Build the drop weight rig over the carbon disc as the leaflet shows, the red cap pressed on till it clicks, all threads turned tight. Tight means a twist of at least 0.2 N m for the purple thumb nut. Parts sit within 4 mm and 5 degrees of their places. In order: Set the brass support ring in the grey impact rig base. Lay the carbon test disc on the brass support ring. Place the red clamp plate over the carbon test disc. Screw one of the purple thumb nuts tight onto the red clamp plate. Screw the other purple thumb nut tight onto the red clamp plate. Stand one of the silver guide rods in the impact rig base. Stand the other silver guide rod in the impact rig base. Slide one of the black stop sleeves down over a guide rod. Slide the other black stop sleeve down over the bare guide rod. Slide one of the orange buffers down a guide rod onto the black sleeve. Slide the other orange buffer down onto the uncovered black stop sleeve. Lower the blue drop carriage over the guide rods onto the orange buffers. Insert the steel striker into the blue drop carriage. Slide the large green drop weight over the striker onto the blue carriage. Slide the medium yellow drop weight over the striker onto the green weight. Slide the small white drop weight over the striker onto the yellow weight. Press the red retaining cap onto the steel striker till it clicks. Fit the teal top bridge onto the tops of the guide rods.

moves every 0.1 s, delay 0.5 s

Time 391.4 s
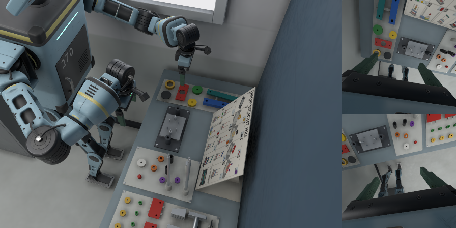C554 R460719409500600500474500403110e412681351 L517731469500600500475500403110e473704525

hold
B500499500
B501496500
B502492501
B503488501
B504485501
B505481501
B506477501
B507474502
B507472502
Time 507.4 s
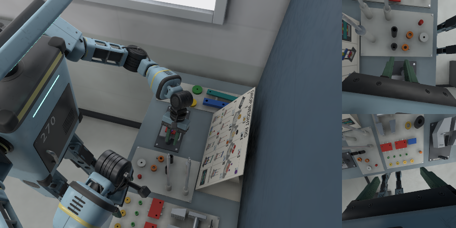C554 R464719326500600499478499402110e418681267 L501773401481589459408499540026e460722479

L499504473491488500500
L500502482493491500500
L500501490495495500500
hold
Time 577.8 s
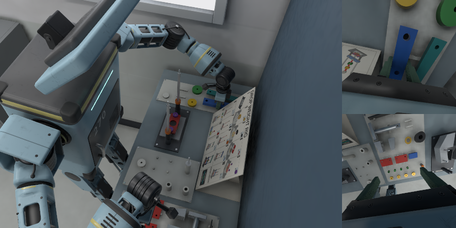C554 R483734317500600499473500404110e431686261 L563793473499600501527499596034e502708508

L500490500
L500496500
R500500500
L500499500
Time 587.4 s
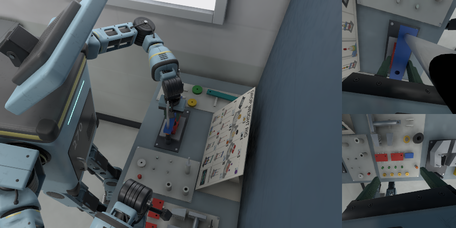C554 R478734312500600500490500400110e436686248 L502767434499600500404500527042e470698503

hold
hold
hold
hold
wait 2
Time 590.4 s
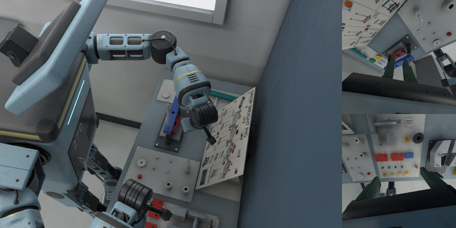C554 R478734312500600499490499400110e436686248 L520741402485592537407500462022e494676452

L501507493
hold
hold
hold
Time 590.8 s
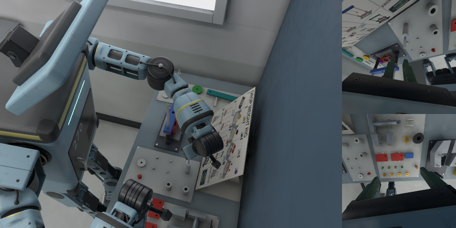C554 R478734312500600499490499400110e436686248 L519752385474588540416500446022e491685427

hold
L500508500
L501516500
L500525500500499500500
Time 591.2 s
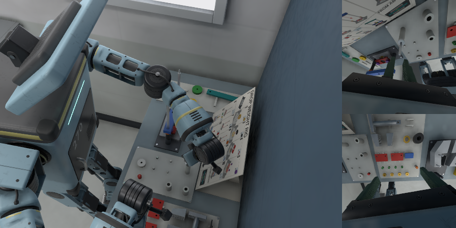C554 R478734312500600500490500400110e436686248 L519755382474588539417500444022e489689420

L500528500
L500523500
L500515499
L500508500
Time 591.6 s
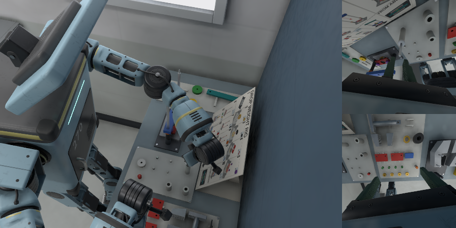C554 R478734312500600500490500400110e436686248 L519758382474588539417501444022e488691420

L500503500
hold
L500500500499500500478
hold
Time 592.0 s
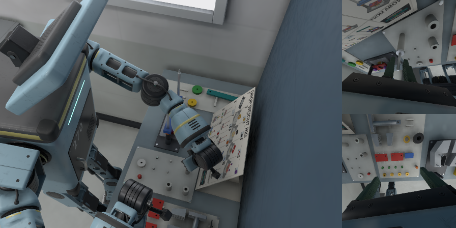C554 R478734312500600500490500400110e436686248 L519767382473588539418500443022e486696417

L500500500500500500500
hold
L500500500
hold
hold
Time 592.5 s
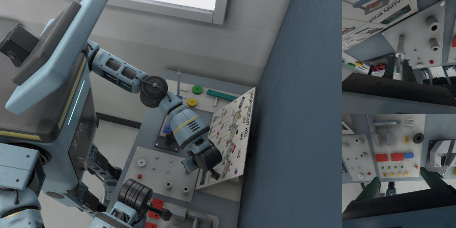C554 R478734312500600500490500400110e436686248 L519768382473588539418500443022e485697416

hold
L500498500
L500491500
L500480500
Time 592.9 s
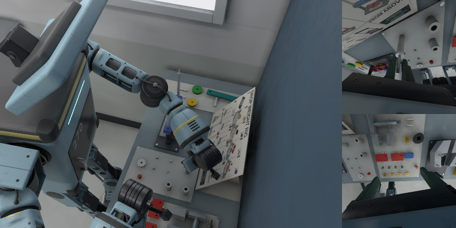C554 R478734312500600500490500400110e436686248 L519768382473588539418500443009e485697416

L500466500e509478511
L500456501e509473512
L500456501e508474511
L499464502
L498475511
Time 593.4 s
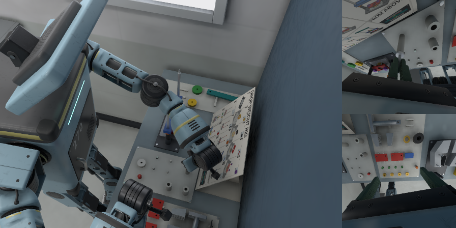C554 R478734312500600500490500400110e436686248 L519766382474588539418500443007e487695418

L496482521500499500500e509483530
L493485535500498500500e510478543
L490485545500497501500e508472551
L489485551500496501500e504474556
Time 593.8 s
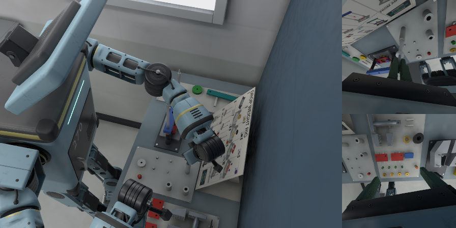C554 R478734312500600500490500400110e436686248 L519749382474588539418500443007e490684423

L489485552500495501500e500481556
L489484552500495500500e495485556
L489484552500494500500e491487554
L488485551500494500500e488489552
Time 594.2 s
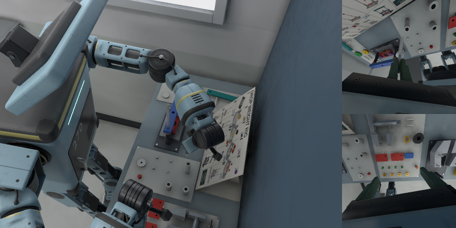C554 R478734312500600500490500400110e436686248 L517742391474588538419501442007e493678435

L486490550500494501500e485493549
L484497546501496501500e484497545
L485503539501497500500e484499538
L489510526
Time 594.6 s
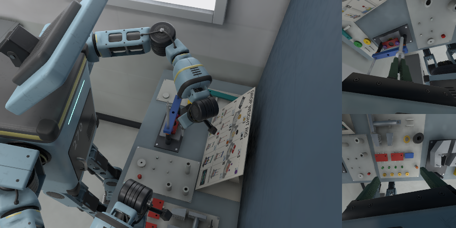C554 R478734312500600500490500400110e436686248 L513735413471588536422500437007e493669459

L495510513500499500500
L498507504
hold
hold
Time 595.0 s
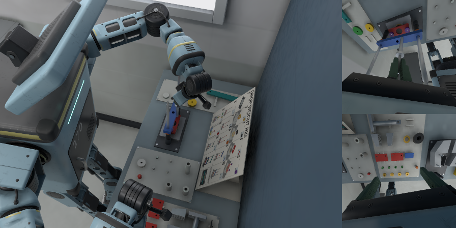C554 R478734313500600500490500400110e436686248 L506731436468588534428500431007e485666484

hold
hold
hold
L500502499
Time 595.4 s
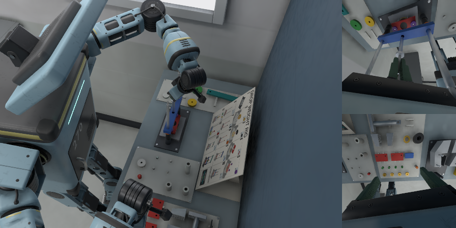C554 R478734312500600500490500400110e436686248 L503735441467588533429500430007e484667487

L500503499
L500504499
L500505500
L500506500
L500506500
L500505500
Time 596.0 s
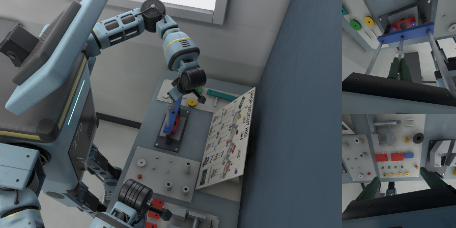C554 R478734312500600500490500400110e436686248 L503735441467588534429500430007e484667487

hold
L500501500500500501500
hold
hold
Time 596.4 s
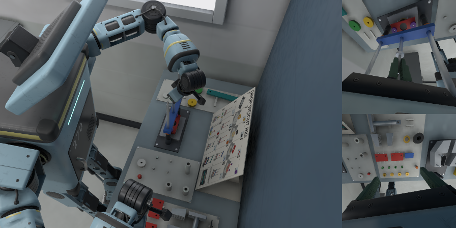C554 R478734312500600500490500400110e436686248 L503738441467588534429500430007e484668487

L500506500
L500514500
L500523500
L500529500
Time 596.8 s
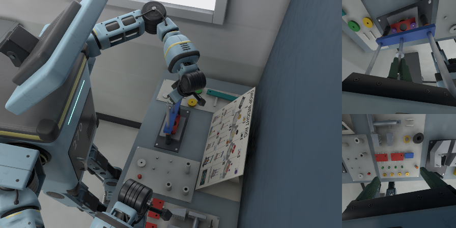C554 R478734312500600500490500400110e436686248 L503739441466588533429500430007e484669487

L500530500e503513495
L500525500e502510495
L500518500e502508496
L500511499500500499510
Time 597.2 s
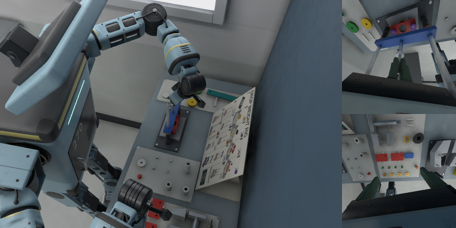C554 R478734312500600500490500400110e436686248 L503743441467588534429500430007e485671486

L500506500500500500509
L500501500
hold
hold
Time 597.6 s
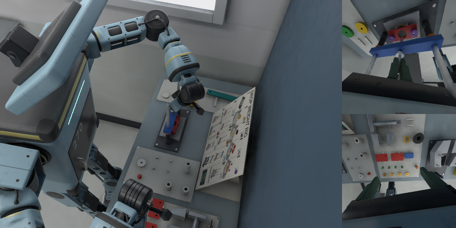C554 R478734312500600499490500400110e436686248 L503755441466588534429500430007e486677484

hold
L500491500
L500482500
L501475501
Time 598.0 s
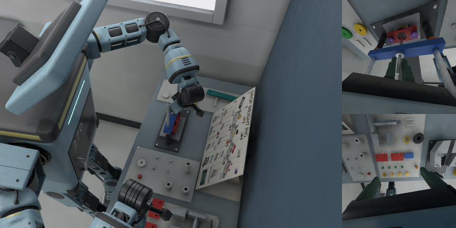C554 R478734312500600500490500400110e436686248 L503757441466588534429500430016e486678484

L503474502
L513479508500500500500
L524486515499501499500
L534492523498502498500e498494503
L540497529498503497540e498496503
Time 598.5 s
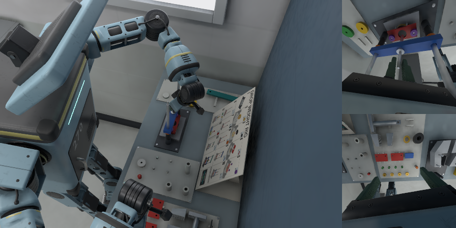C554 R478734312500600500490500400110e436686248 L503752441467588534429500430016e486676484

L540505535496504496540e496501507
L534515537495506495540
L526524539493508494531
L519532539491509493500
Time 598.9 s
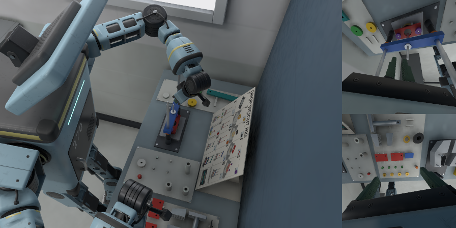C554 R478734312500600500490500400110e436686248 L510744445468589533428500430016e485672486

L512538538490508492500
L508539536490507492500
L506539535489505492500e480515525
L506539535488503491500e480515522
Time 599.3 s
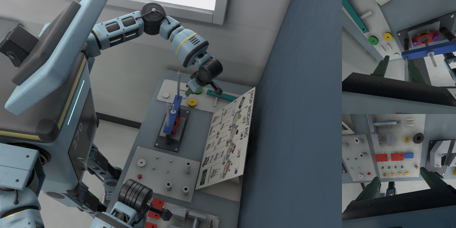C554 R478734312500600500490500400110e436685248 L526747460475592529424500436059e483673490

L508538536489500492500e484517515
L511535536491497493500
L511535534494497496500
L509533530497498498500
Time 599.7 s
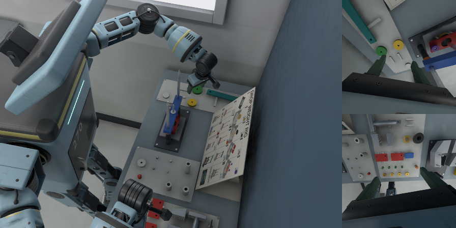C554 R478734313500600500490500400110e436686248 L531763476488598517417499445069e476680500

L507524522
L504517515499500499500
L502507506
hold
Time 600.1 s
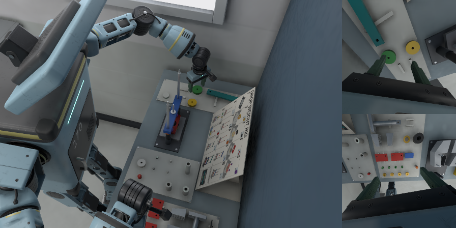C554 R478734313500600500490500400110e436685248 L534779492498600502417500444069e469687506

L500500500
hold
hold
hold
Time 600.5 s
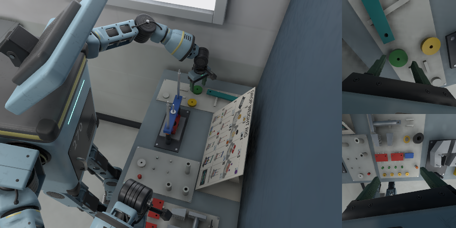C554 R478734312500600500490500400110e436685248 L537788501500600500418499443069e470695503

L500507500
L500514500
L500516499
L500512499
L500507500
hold
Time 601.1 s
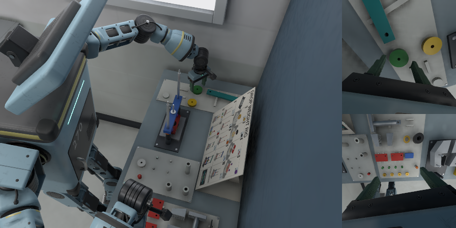C554 R478734312500600500490500400110e436685248 L537789501500600500418500443069e470695503

hold
L500500500501500500476
hold
hold
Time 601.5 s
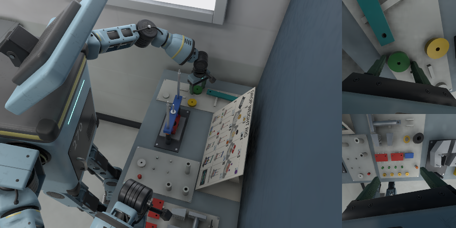C554 R478734312500600500490500400110e436685248 L537795501500600500418500443069e471699500

hold
L500499500
L499493499
L497486498
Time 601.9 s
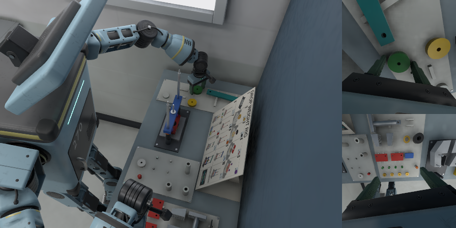C554 R478734312500600500490500400110e436685248 L537795501500600501418500443060e471699500

L487482494e490481518
L475482489e483478525
L464482483e476479529
L457482478e473481528
L454482475
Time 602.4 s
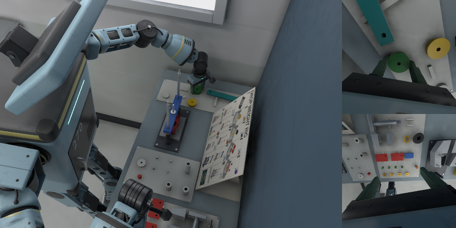C554 R478734312500600500490500400110e436686248 L537794500500600501418500443055e471699501

L455482474
L456482473
L457482472
L459480469
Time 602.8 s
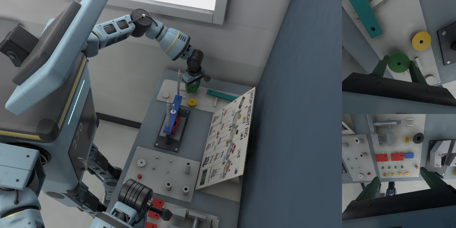C554 R478734312500600500490500400110e436686248 L525786495500600501418501443055e461688513

L463479467
L467476464
L472473462
L480468462e509493496
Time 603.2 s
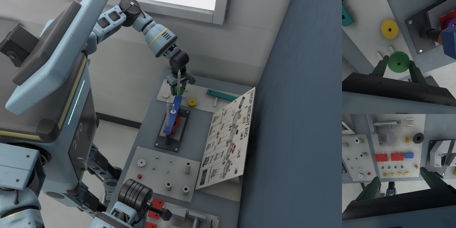C554 R478734312500600500490500400110e436686248 L508780485500600501418500443055e452685520

L489464463e517490492
L499460465e521488490
L508459468e525487486
L521463470e530486481
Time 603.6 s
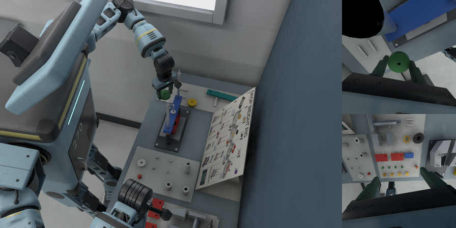C554 R478734312500600500490500400110e436686248 L492770471500600501418500443055e446683523

L531473472e533489476
L534484475e530493476
L531494480e524496479
L520504489
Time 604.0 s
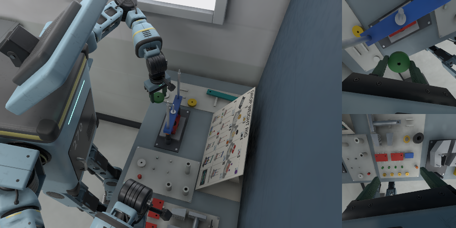C554 R478734312500600499490499400110e436686248 L487756455500600500418500443055e452679520

L510508495
L503506499
L501502500
hold
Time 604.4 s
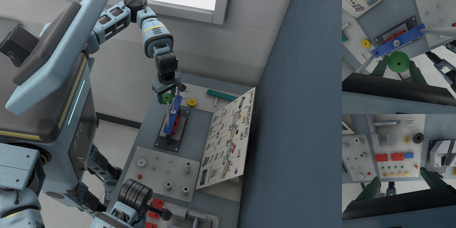C554 R478734312500600499490499400110e436685248 L498743443499600500418500443055e465674511

hold
hold
L500500500
L500501500
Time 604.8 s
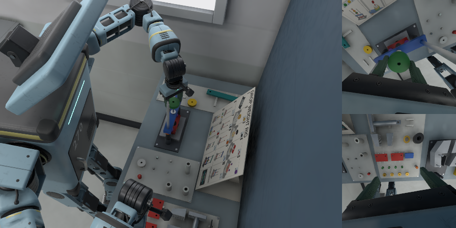C554 R478734313500600499490500400110e436686248 L504746440500600500418500443055e470675507

L500502500
L500504500
L500505500
L500505500
L500505500
L500505500
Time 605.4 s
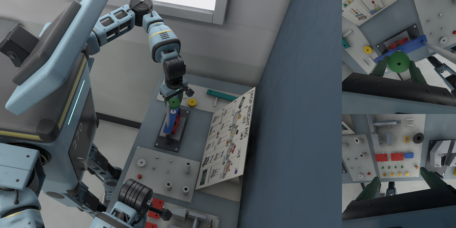C554 R478734312500600500490500400110e436686248 L504747440500600500418500443055e470676507

L499505500
L500505500
L500505500
L500505500
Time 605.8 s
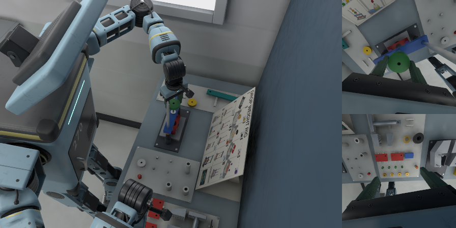C554 R478734312500600500490500400110e436686248 L504749440500600500418500443055e470676507

L499505499
L500505499
L500504500
L500504500
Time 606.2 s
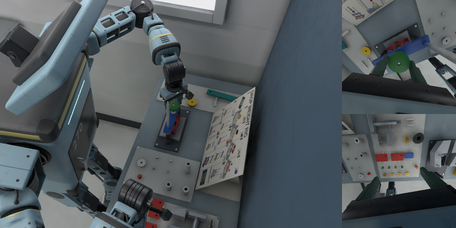C554 R478734312500600500490500400110e436686248 L504751440500600500418500443055e470678506

L500505500
L500506500
L500505500
L500504500
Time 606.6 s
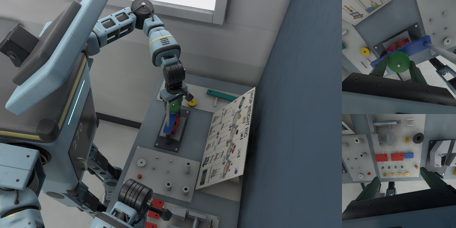C554 R478734312500600500490500400110e436686248 L504754440500600500418500443055e471679506

L500505500
L500505500
L500505500
L500505500
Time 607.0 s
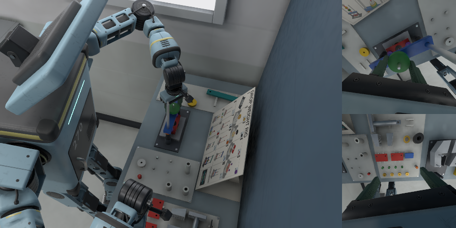C554 R478734312500600500490500400110e436686248 L504756440500600500418500443055e471680506

L499505500
L499504500
L500502500
hold
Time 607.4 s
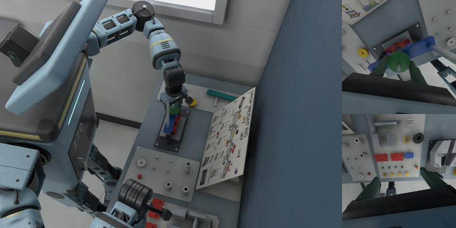C554 R478734312500600500490500400110e436686248 L504759440500600500418500443055e471681506

L500502500
L500499500
hold
hold
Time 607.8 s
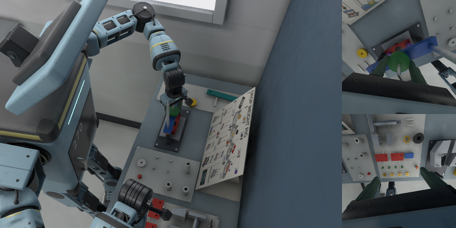C554 R478734312500600500490500400110e436686248 L504760440500600500418500443055e471682505

hold
hold
hold
L500500500500500500510
hold
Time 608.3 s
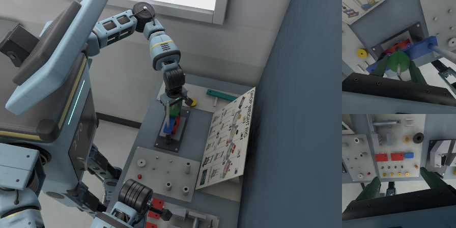C554 R478734312500600500490500400110e436686248 L504760440500600500418500443055e471682505

hold
hold
L500497500
L499490500
L492485505
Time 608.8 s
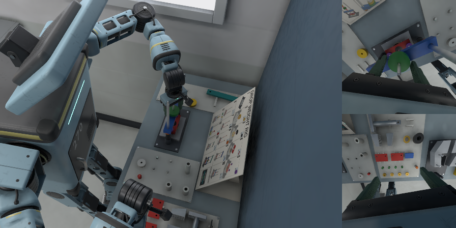C554 R478734312500600500490500400110e436686248 L504760440500600500418500443065e471682505

L482486512500499500500
L474493522
L469501532499500500500
L473512539499500500495
L484521542
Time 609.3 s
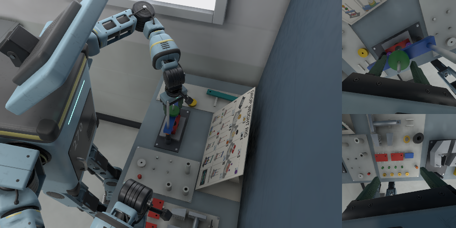C554 R478734312500600500490500400110e436686248 L502757441500600500418500443065e470681507

L497528542500501500500
L509530540
L518530538499501499500
L525528535499501499500e499502500
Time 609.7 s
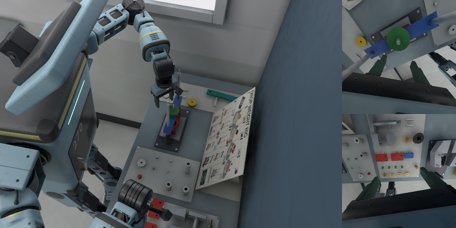C554 R478734312500600500490500400110e436686248 L492756451500600499418500443064e460680515

L532524531499501499500e509502495
L541518526499501499500e517504491
L546516519499501499500e525507486
L549514510
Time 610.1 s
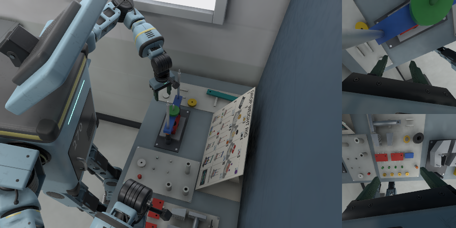C554 R478734312500600500490500400110e436686248 L493769470501600498417500444060e446683523

L547515501500499500500
L541519492502498501500
L530520488503498501500
L518516488503499501500
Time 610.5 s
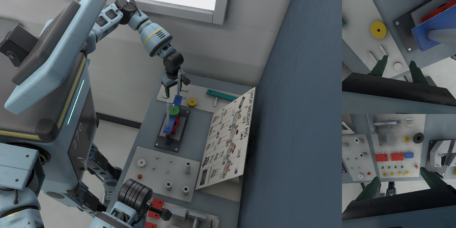C554 R478734313500600500490500400110e436686248 L509778482501600497417499445060e452685520

L509510492
hold
hold
hold
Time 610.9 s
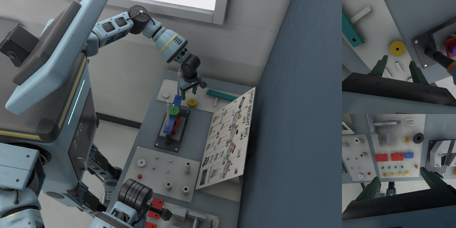C554 R478734312500600499490499400110e436686248 L525785481500600498417499444060e464689511

hold
hold
L500507500
L500514500
